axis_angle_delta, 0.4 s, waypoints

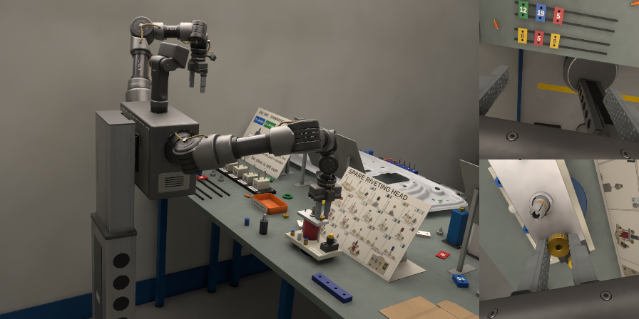R 544 -386 148, 0 0 -100, 100 -10 0, 23. L 389 419 462, 0 0 -100, 0 -100 0, 110. Base. Camera -649 -1840 961, 47 82 -32, 88 -47 7

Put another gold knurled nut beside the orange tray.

right position: 0.0 0.0 0.2; rotation: 0.00 0.00 1.00 11.7; gripper: 1.8
left position: 0.0 0.0 0.0
base: 0.0 0.0 0.0
